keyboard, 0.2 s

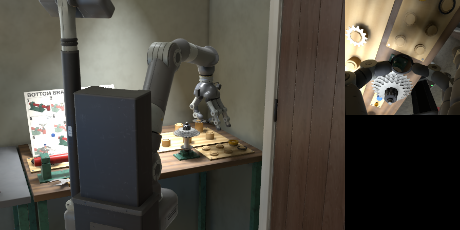R 146 540 1876, 1 100 1, 71 0 -70, 36, tips 0 -32 158, 30 100 174, 0 27 160, -30 95 176. Base. Camera 683, 0 26 96, 100 1 0

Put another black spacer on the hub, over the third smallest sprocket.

> a32 r18 s20 q5 x15 index 0 -2 1
